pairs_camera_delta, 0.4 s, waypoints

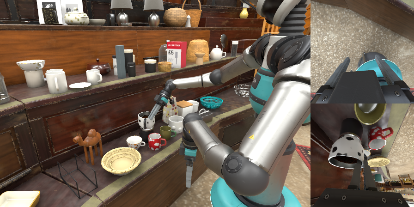R -27 82 1105, -53 84 -9, 52 24 -82, 7. L 133 279 732, 1 94 35, 25 -34 90, 80. Camera 631, -1 -94 -35

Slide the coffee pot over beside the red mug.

R: position x=+15 y=-1 z=+6 rotation rx=+0.1 ry=-14.0 rz=-5.0 grip=-7 | L: position x=+0 y=+0 z=+0
